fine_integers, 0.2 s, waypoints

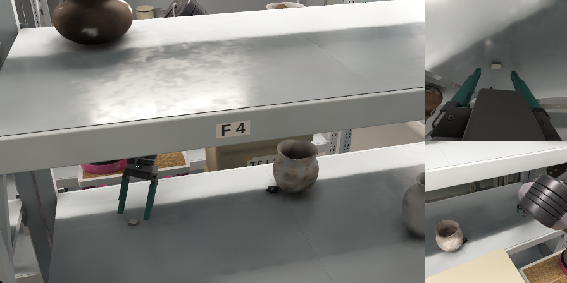R 630 -22 36, 43 -30 -85, 57 82 0, 70. Camera 1658 -17 830, -85 18 -50, 22 98 -2
63029,-2180,3555,7710,24858,-2246,7019

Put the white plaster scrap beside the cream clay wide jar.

63199,-2414,2094,7779,24854,-2272,5717
